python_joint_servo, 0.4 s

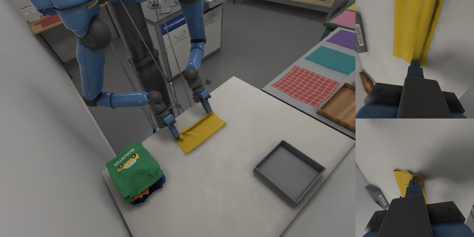R joints -45 -38 130 -25 -69 139, 293 -128 37, 56 0 -83, -83 0 -56, 2. L joints -49 -35 129 -26 -73 -38, 296 107 37, 55 0 -83, -83 0 -55, 0. Torso joints 691. Base. Camera 760 -329 796, -56 28 -78, 61 77 -16
right.servo_j([-0.782, -0.661, 2.276, -0.438, -1.207, 2.427])
right.gripper.move(0.002)
left.servo_j([-0.863, -0.607, 2.256, -0.454, -1.272, -0.656])
left.gripper.move(0.000)
torso.move(0.691)
base.move(0.000, 0.000, 0.000)

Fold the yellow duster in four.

right.servo_j([-0.605, -0.567, 2.351, -0.310, -1.334, 2.181])
right.gripper.move(0.000)
left.servo_j([-0.701, -0.521, 2.330, -0.341, -1.392, -0.882])
